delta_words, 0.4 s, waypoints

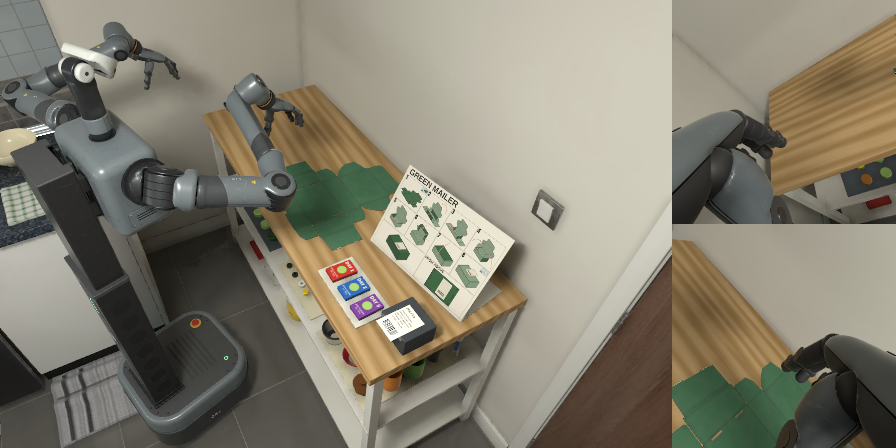R -186 945 1399, 0 100 0, 72 0 69, 96, tips 17 -13 122, 29 106 123, 6 107 125, -18 107 121. L -640 904 1637, 0 100 0, -72 0 -69, 96, tips 17 13 122, 29 -106 123, 6 -107 125, -18 -107 121. Base. Camera 2113, 0 71 70, 100 0 0

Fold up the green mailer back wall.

R left 1 tipaway 0 L left 1 tipaway 0 B510499414
